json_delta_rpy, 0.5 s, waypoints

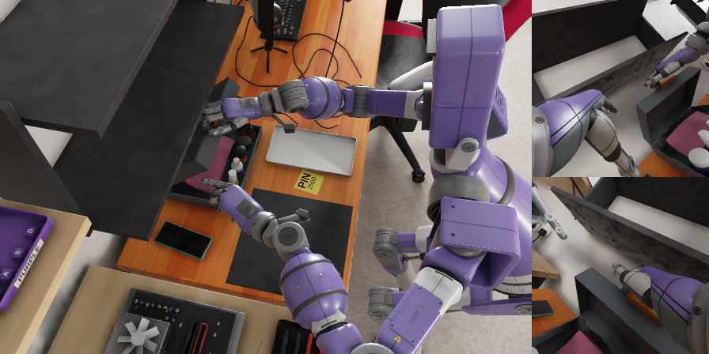R 678 -57 198, 59 26 -76, 70 30 64, 0, tips 64 96 80, 23 80 105, 4 84 111, -13 78 106. L 606 146 209, 65 -30 -70, -64 30 -71, 72, tips 15 12 123, 15 -106 124, 7 -43 74, -10 -40 66. Base. Camera 363 683 1128, 14 -56 -82, -97 -23 -1

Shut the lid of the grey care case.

{"right": {"position": {"x": -20.3, "y": -2.4, "z": -23.0}, "rotation": {"roll": -2.0, "pitch": 5.2, "yaw": -0.3}, "thumb": {"thumb_x": 0.5, "thumb_y": 0.1, "thumb_z": -0.6}, "index": {"index_x": -0.9, "index_y": 0.7, "index_z": 0.9}, "middle": {"middle_x": 1.0, "middle_y": 0.0, "middle_z": 0.9}, "ring": {"ring_x": 0.0, "ring_y": -0.2, "ring_z": 0.0}}, "left": {"position": {"x": 0.8, "y": -0.1, "z": -0.2}, "grip": 0.75, "thumb": {"thumb_x": 0.0, "thumb_y": 0.4, "thumb_z": 0.4}, "index": {"index_x": 0.0, "index_y": -0.2, "index_z": 0.0}, "middle": {"middle_x": 0.0, "middle_y": 0.0, "middle_z": 0.1}, "ring": {"ring_x": 0.0, "ring_y": 0.0, "ring_z": 0.1}}, "base": {"forward": 0.0, "left": 0.1, "turn_left": 0.0}}
